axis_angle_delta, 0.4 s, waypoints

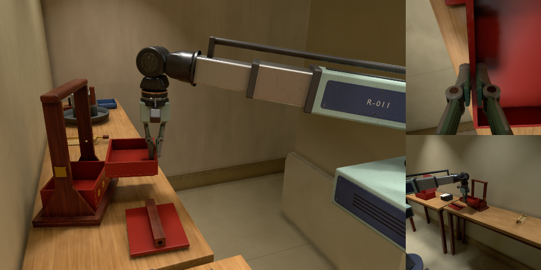R 405 575 132, 1 4 -100, 16 99 4, 5. Camera -361 736 440, 88 -34 -32, -36 -93 1

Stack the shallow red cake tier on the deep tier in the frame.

position: -2.1 0.6 -0.1; rotation: 0.06 0.04 -1.00 8.0; gripper: 0.0
